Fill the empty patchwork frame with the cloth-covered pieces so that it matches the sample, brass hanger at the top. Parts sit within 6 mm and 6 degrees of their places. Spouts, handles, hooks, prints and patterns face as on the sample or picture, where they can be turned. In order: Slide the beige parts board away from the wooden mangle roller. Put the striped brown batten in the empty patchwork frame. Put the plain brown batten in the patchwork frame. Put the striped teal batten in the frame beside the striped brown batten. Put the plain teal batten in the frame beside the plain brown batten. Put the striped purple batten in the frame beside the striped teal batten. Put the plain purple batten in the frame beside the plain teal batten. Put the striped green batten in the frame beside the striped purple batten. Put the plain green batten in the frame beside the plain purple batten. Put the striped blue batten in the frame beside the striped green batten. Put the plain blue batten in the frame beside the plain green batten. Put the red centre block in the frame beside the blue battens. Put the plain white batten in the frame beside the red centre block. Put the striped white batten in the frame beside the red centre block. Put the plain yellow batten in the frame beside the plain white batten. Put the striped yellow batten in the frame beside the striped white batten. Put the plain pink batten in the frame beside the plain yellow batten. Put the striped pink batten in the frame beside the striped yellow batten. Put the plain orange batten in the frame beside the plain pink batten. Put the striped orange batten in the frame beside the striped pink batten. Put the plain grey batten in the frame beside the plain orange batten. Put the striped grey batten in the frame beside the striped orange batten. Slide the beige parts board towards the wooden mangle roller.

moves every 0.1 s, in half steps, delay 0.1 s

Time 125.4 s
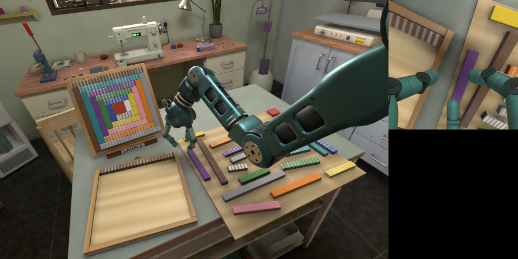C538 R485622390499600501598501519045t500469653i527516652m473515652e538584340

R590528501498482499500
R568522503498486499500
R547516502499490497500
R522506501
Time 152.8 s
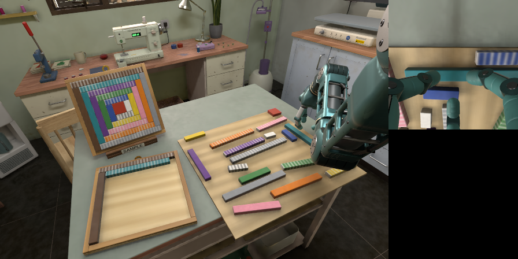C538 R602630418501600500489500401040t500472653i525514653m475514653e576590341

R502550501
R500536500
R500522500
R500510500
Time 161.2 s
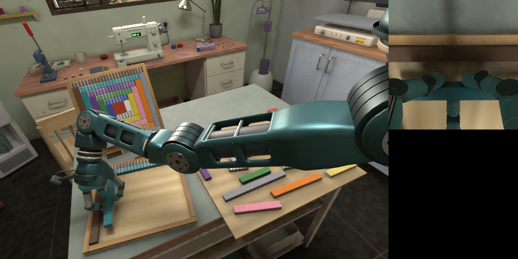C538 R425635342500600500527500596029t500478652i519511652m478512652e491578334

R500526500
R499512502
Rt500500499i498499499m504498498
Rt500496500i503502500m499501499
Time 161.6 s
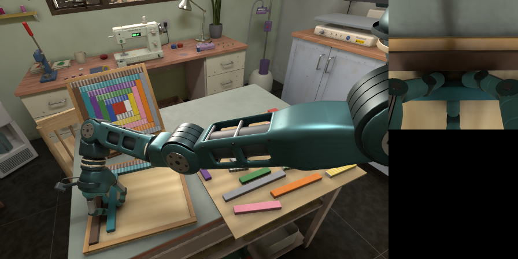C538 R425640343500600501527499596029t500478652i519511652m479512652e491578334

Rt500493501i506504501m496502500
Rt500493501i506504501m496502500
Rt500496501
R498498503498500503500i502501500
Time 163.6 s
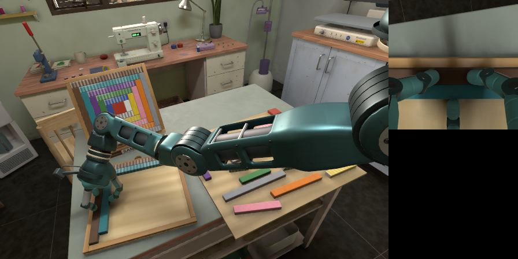C538 R418636345477597494525512596043t500470653i526515653m474515652e495583337

R500478500e500478500
R500464500e500464500
R502454501e500458500
R500442500e500454500
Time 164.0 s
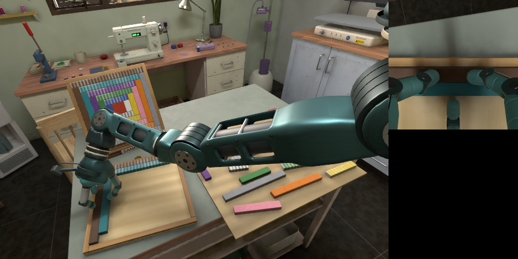C538 R418631345477597494525512596043t500470653i526515653m474515652e495576337

R500448500e500456500
R500454500e500456500
R501458498e500456500
R500454500e500454500
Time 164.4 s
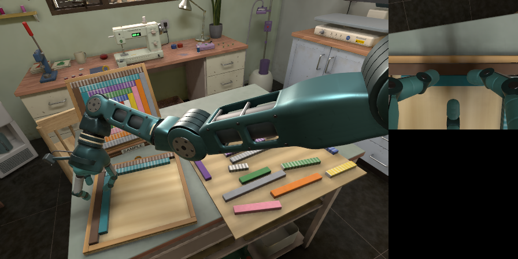C538 R418622345477597494525512596043t500470653i526515653m474515652e495570337

R500456500e500454500
R500456500e500454500
R500454500e500454500
R500454500e500454500
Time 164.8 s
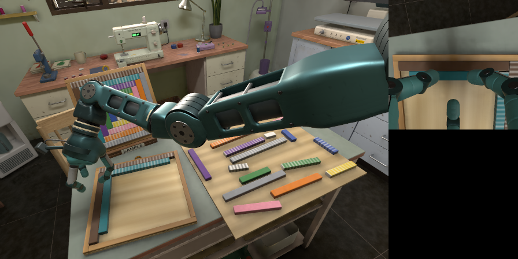C538 R418612345477597494525512596043t500470653i526515653m474515652e495560337

R500456500e500456500
R500460500e500458500
R500468500e500458500
R500482500e500470500
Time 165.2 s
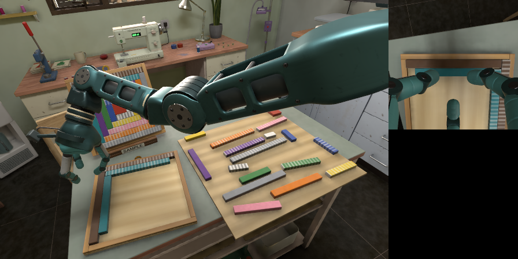C538 R418603345477597494525512596043t500470653i526515653m474515652e495551337

hold
hold
hold
hold
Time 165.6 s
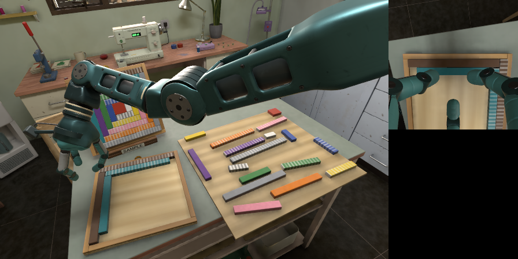C538 R418601345477597494525512596043t500470653i526515653m474515652e495547336

R503498502t500501500i499500500
R517502507499504497500t500503499i498499499m502499499
R532506516500508493500t500506498i493496498m506496498
R554512527501512491500t500501500i499499500m501500500
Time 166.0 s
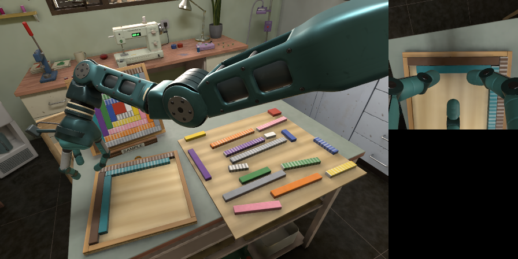C538 R420602346478597494527512596040t500472652i525514652m475515652e496549337

R573516538500516488500t500503499i496498499m504498499
R591522546498522487500t500498501i503502501m498501501
R600522551499524486500
R604522551501526487500
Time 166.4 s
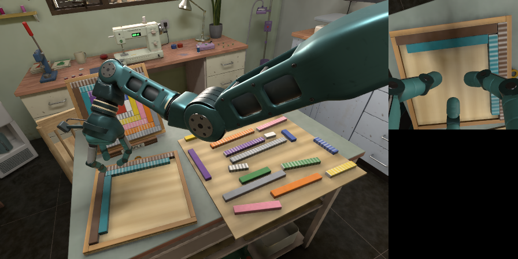C538 R438606356486599497542509590037t500473652i523513652m477514652e508562338

R603522550500528488500
R603524550499530490500t500499500
R603524553499530490500
R603524553501532491500
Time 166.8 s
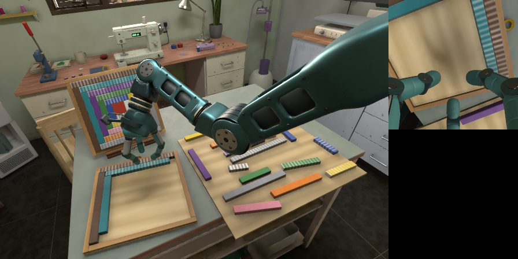C538 R460610366493600498560506580039t500472652i524514652m476514652e522572339

R603522553501532491500
R604524551500534493500
R604522551500534493500
R604524551500536496500
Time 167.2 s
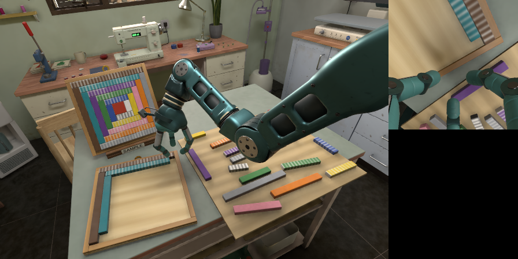C538 R478615376497600499575503566040t500472652i524514652m476514652e531577339

R603522553500538496500
R603524553500540496500
R603524553502540497500
R604524551501538498500
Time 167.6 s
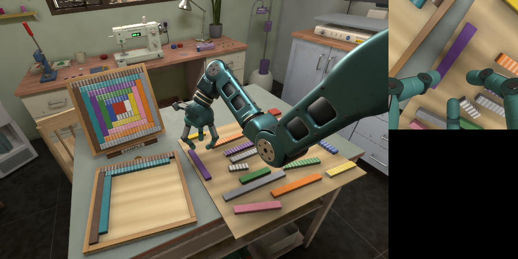C538 R500619387499600499590501543040t500472652i524514652m476514652e543581338

R604522551501540498500
R604522551501540498500
R602524552501540498500
R596522549501536498500
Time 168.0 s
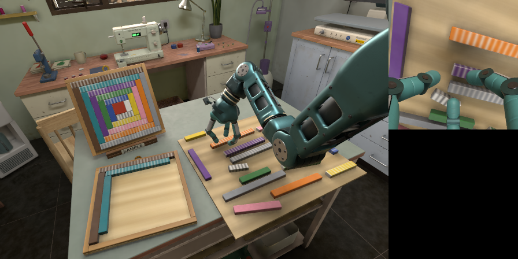C538 R521624397499600500599501516040t500472652i524514652m476514652e553583338

R584518542501532498500
R564512533501524498500
R545510522501518498500
R522504513
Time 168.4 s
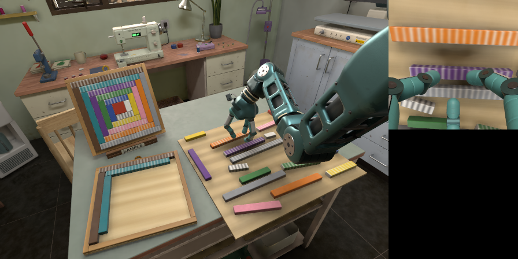C538 R538628406500600500600500494040t500472652i524514652m476514652e560583340

hold
R500500500
hold
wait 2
R497522501
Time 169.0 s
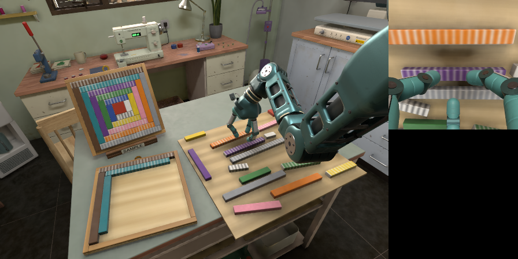C538 R539628406500600500600500493040t500472652i524514652m476514652e560583340

R496542502499502502500
R496548502
R499540502
R500532500
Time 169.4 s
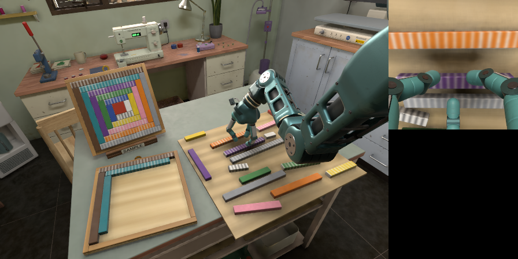C538 R538636406500600500600500492040t500472652i524514652m476514652e560583339

R500524500
R500516500
R500512500
R500508500
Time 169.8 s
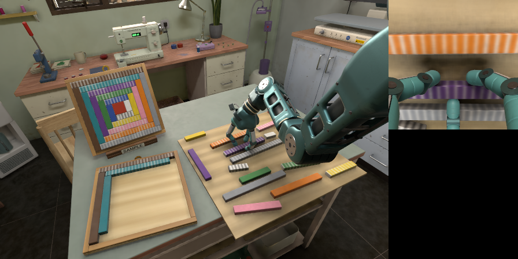C538 R538640406500600500600500492040t500472652i524514652m476514652e560583339

hold
Rm499501501
Rt500503500i498499500m501500501
Rt500505500i496498500m503498501
Rt500505500
